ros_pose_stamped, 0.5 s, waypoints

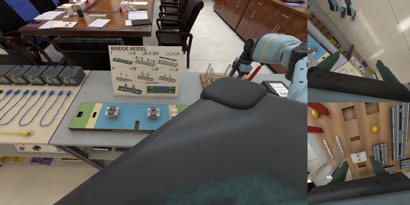R 282 -801 900, 0 1 -100, -74 67 0, 64. L 358 304 1181, 0 0 -100, 0 100 0, 110. Base. Head -38 51. Camera 126 -47 1389, 50 -39 -78, -61 -79 0
right_pose: {position: {x: 0.2822, y: -0.8010, z: 0.8996}, orientation: {x: -0.404, y: 0.915, z: 0.002, w: 0.001}}
right_gripper: {position: 0.0637}
left_pose: {position: {x: 0.3579, y: 0.3035, z: 1.1813}, orientation: {x: -0.001, y: 1.000, z: 0.001, w: 0.000}}
left_gripper: {position: 0.1100}
base: {forward: 0.0000, left: 0.0000, turn_left: 0.000}
head: {pan: -0.661, tilt: 0.891}

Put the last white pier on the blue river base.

right_pose: {position: {x: 0.2825, y: -0.8007, z: 0.8613}, orientation: {x: -0.403, y: 0.915, z: 0.003, w: 0.001}}
left_pose: {position: {x: 0.3580, y: 0.3035, z: 1.1813}, orientation: {x: -0.001, y: 1.000, z: 0.001, w: 0.000}}
base: {forward: -0.0002, left: -0.0001, turn_left: 0.000}
